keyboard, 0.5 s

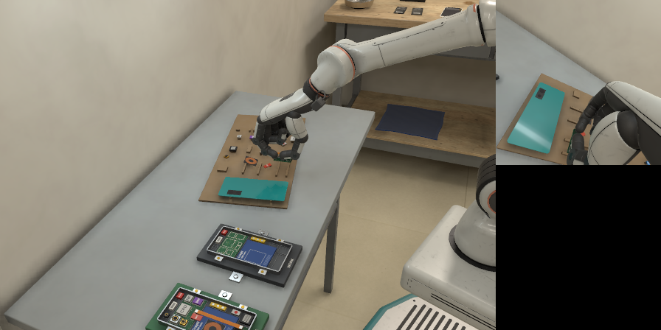R 44 647 953, -3 100 -8, -91 1 41, 0, tips 25 54 154, 26 79 156, 9 63 97, -14 58 86, -30 57 78. Base. Camera 706, -3 57 82, 100 5 0

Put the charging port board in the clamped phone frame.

> a2 r1 s61 e16
